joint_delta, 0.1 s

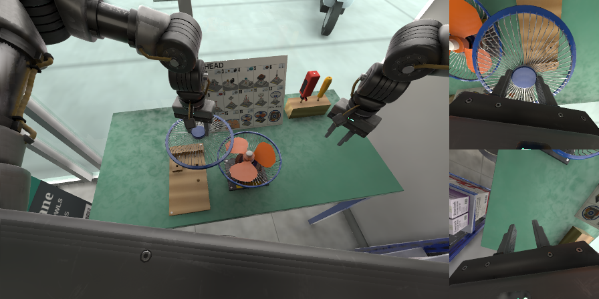R joints 108 40 -119 109 -69 8 16, 499 -306 218, 0 0 -100, 64 77 0, 34. L joints 105 18 -113 109 -69 7 -5, 482 134 216, 0 0 -100, 9 100 0, 49. Torso joints 814. Camera 119 7 695, 53 6 -85, 11 -99 0

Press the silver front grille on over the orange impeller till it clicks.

R497503497496501496493500 L493429526476492509552490
